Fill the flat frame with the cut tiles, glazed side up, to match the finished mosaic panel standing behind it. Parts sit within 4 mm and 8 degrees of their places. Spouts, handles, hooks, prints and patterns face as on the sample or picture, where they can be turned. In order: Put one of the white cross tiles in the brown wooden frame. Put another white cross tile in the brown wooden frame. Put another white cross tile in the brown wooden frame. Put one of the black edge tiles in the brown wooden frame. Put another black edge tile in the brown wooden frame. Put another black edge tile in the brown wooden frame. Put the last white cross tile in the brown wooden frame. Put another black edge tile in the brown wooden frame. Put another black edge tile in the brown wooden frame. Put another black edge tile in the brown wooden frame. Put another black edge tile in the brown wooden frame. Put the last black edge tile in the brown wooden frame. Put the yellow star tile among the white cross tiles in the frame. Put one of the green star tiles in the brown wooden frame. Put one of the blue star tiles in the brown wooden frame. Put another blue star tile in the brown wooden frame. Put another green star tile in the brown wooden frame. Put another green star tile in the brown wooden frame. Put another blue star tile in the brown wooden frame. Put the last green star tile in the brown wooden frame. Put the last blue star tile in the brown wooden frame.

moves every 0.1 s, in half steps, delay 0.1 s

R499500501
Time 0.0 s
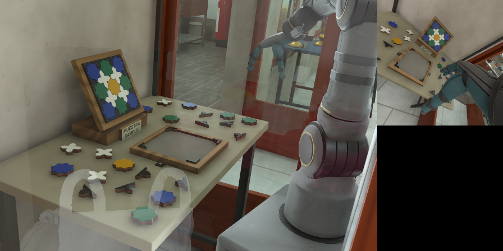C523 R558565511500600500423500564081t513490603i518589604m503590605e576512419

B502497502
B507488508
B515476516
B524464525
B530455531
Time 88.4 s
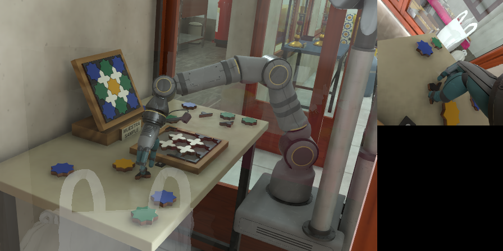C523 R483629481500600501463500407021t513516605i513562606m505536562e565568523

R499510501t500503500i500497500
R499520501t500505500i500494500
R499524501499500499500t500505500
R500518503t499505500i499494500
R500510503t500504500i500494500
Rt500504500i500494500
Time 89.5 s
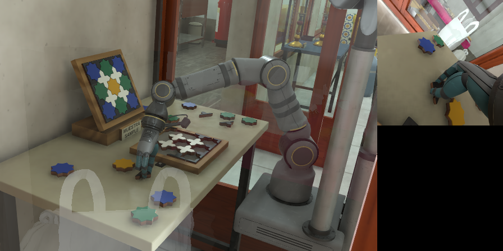C523 R483632481500600500463500407007t513524605i513551607m505536562e564568523

R500466506t501512497
R504442525t501512497m500500497
R508432553500502500500m500500497
R512438587500504500500
R517456614500504500500m500500497
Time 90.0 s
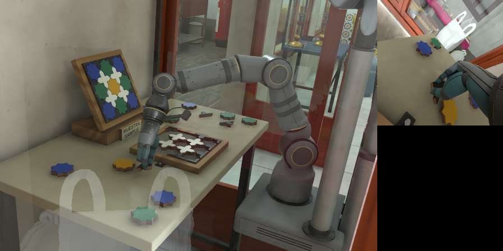C523 R483626484500600500463500407006t513525604i514550605m506537558e566567524

R518476631500506500500
R520488638
R520496641500506500500m500500498
R520498641
R520500641500506500500
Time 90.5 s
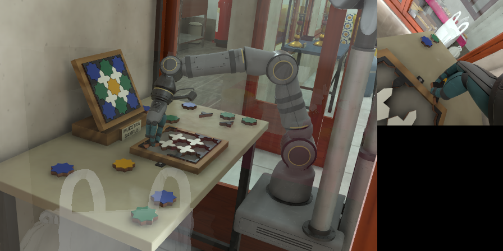C523 R486620508500600500460500408006t513525604i514550605m506537555e572565528

R518500639500506500500m500501498
R520506635e491506522
R518512625501506499500
R515520596
R510524563
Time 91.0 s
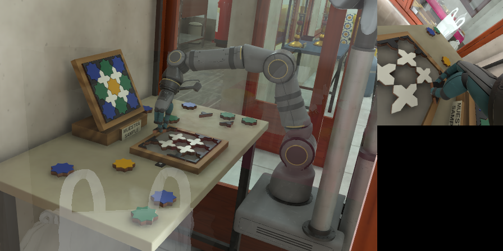C523 R490621534499600500456499410006t513525604i514550605m506538553e571565533

R506522535
R502516518500500500500
hold
hold
hold
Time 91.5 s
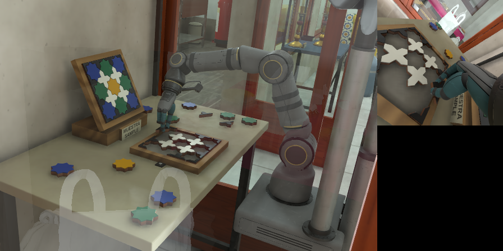C523 R491625543500600500455500410006t513525604i514550605m506538552e570566535

hold
R500502500500504500500
R501506501500508500500
R501514501
R501520501500506500500
R499520501
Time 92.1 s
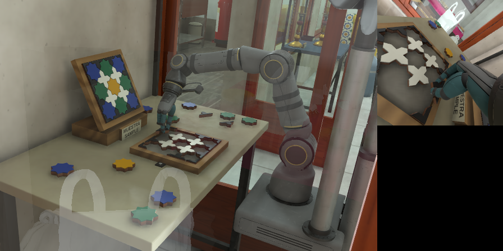C523 R491626543500600500453500412006t513525604i514550605m506538552e570566535

R499518501
R499512501
hold
R501504501
Rt502511497
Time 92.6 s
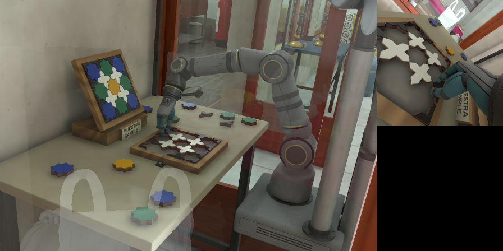C523 R491629543500600500452500412006t513525604i514550605m506538552e570566535

hold
hold
Rt501509498i500492498
Rt500503499i500497499
Rt500499500i500501500
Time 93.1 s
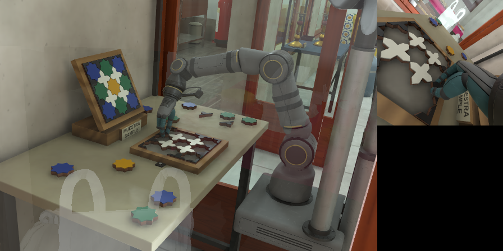C523 R491629543500600500452500412007t514525604i513551606m506538552e570566535

Rt500498500i501501500
Rt500498500i501502500
Rt500498500i500502500
R500498500t500495500i500507500m500500502
R500492500t499493500i499509500m500499505
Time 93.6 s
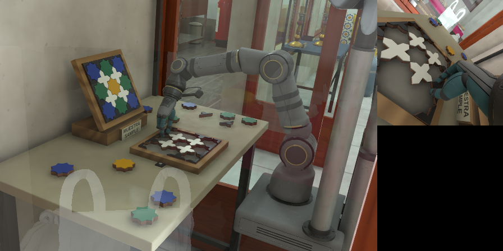C523 R491629543500600500452500412011t513522604i514553606m506538552e570566535

R501478501t499495500i499508500m500498506
R507464507500502500500m500499506
R534456526500510500500m500500505
R566456550500522500500
R596468573499530499500m500500502
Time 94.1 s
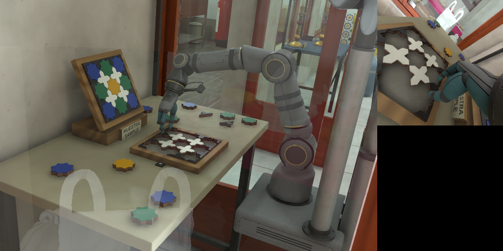C523 R493624545500600500450500413020t513516604i513562606m506536560e572566535

R614480583499536499500
R620492589499538499500m500500501
R622498588500538500500
R624500590500538500500
R624500590501538499500
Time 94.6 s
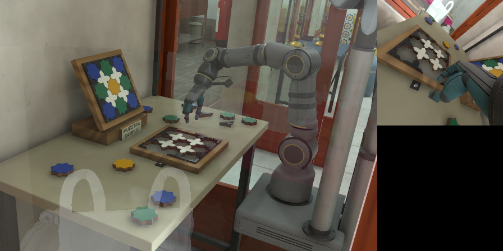C523 R515621561499600500430499428020t513516604i513562606m506536562e587561531

R624500590500538497500
R622504588500538497500
R620514586499538499500
R609524579500534500500
R582534559500526500500
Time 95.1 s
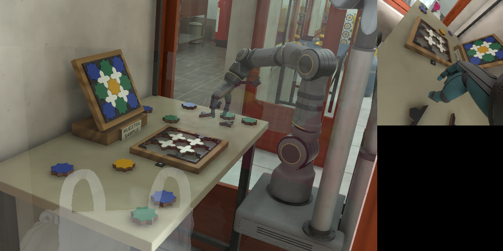C523 R539622578500600499414499448020t513516604i513562606m506536562e596561528

R552540538501516499500
R525534520
R510524509
R503512506
hold
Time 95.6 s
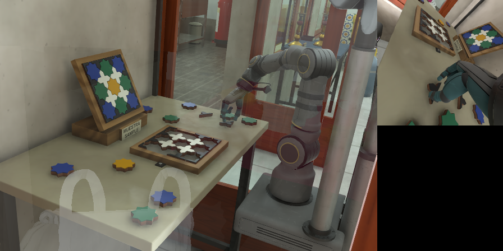C523 R548628585500600500410500457020t513516604i513562606m506536562e596561528

hold
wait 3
R499510499500502500500t500505500i500494500
R499520499
R499524499t500505500i500494500
R497520500t500504500i500494500
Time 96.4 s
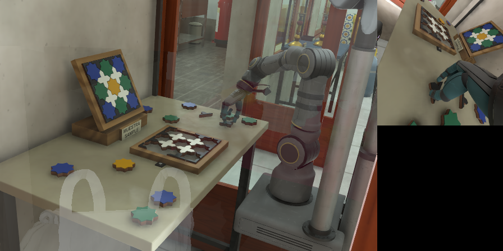C523 R548630585500600500410500457014t513520604i513558606m506536562e596561529

Rt500504500i500494500
Rt500504500i500494500
R500502500t500504500i501493500
Rt500500499i500497499
Rt500504499i501494498m500500499
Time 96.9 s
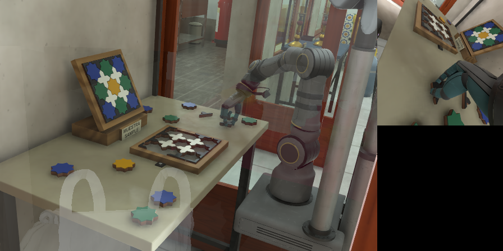C523 R548632585500600500409500457007t513524605i513551606m506536562e596561529

R500498500t501509497i502491496m500500497
R499482501t501512497i502489496
R496464502500502500500i501490497m500500497
R476442500500510500500m500500497
R450430498500520500500
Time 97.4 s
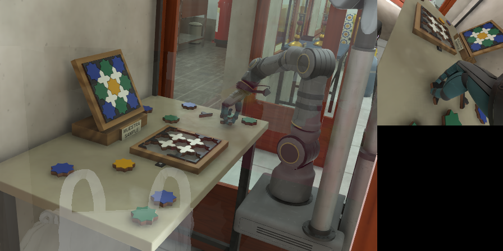C523 R547629585500600500409500458006t513524604i513550605m506537559e596561529

R423440492500532500500m500500497
R403458487500542500500
R394478476499546501500
R392490466499550501500i502490496m500500498
R396498453499550501500
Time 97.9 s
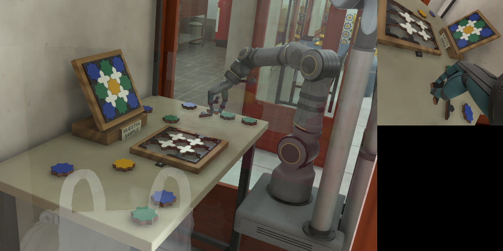C523 R532620582501600500402500480006t513524604i513550606m506537556e598561526

R401500442501550501500
R411500429501548501500m500501498
R420498418501548501500
R433500408500548503500
R442500403500550503500
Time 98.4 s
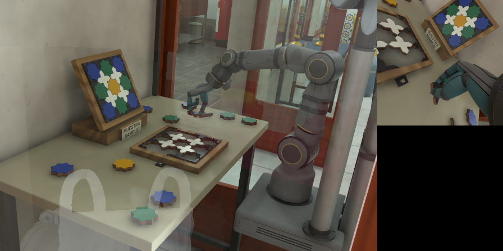C523 R514620569501600500401501513007t513524604i514550605m506538553e600561521

R456506400499548501500
R466510404499546501500
R480518424499536501500
R488524448499524501500
R495522470499514501500
